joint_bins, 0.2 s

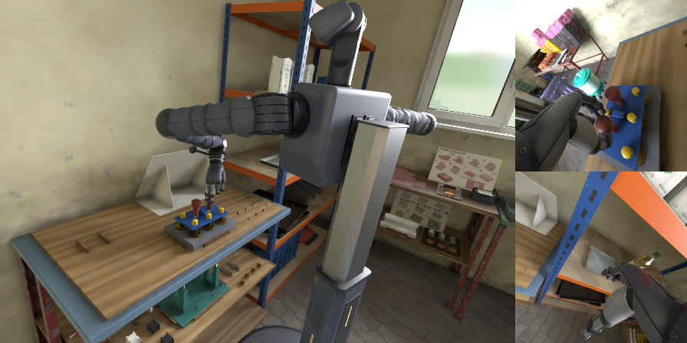R joints 99 107 -91 129 -100 63 -158, 391 -431 381, 0 0 -100, 100 5 0, 96, tips 15 -12 123, 21 106 124, 4 106 125, -13 107 122, -28 104 102. L joints 75 30 -105 91 96 -100 -149, 411 190 154, 0 0 -100, 85 -53 0, 39, tips 16 -20 125, 24 -74 125, 6 -74 126, -10 -40 64, -22 -39 58. Torso joints 866. Base. Camera -451 681 632, 72 -61 -33, -61 -79 12

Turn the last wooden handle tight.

128 128 128 128 128 128 128 255 128 128 128 128 128 128 128 128 128 128 128 128 128 128 128 123 135 138 121 142 135 155 103 128 128 128 128 128 128 128 128 128 128 128 129 128 128 128 128 128 128 128
